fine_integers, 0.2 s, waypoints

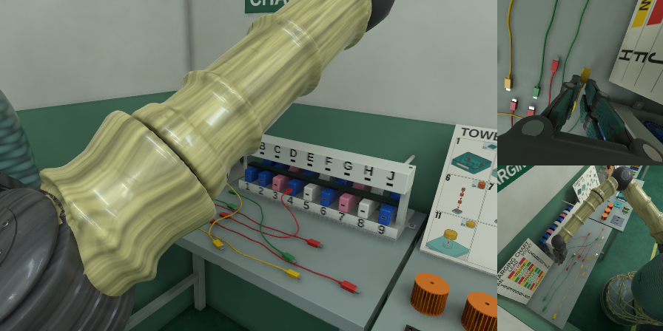R 742 27 70, 2 7 -100, 98 -18 1, 12. Base. Camera -48 -472 435, 84 42 -34, 46 -89 2
74182,2715,6977,-23821,-19901,-956,1217,0,0,0

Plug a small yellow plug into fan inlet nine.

73162,-1884,8669,-25690,-17495,-923,807,-1,1,1
